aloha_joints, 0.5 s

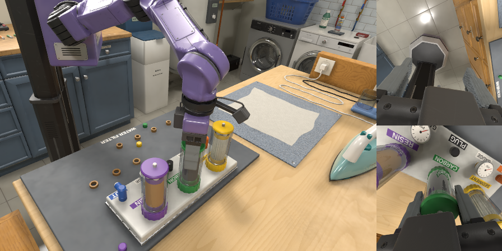R joints 119 25 -70 64 78 -90 146, 375 -715 143, 0 0 -100, 32 95 0, 55. L joints 126 5 77 87 95 101 -136, 417 -75 247, 0 0 -100, 0 -100 0, 94. Torso joints 752. Base. Camera 244 -1114 509, 23 79 -56, 97 -22 8
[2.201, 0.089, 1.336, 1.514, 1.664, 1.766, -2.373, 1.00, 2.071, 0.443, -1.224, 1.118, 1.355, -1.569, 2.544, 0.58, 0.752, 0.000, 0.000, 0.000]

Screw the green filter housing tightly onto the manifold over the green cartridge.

[2.201, 0.088, 1.336, 1.514, 1.664, 1.767, -2.372, 1.00, 2.070, 0.444, -1.224, 1.117, 1.356, -1.569, 2.562, 0.74, 0.752, 0.000, 0.000, 0.000]
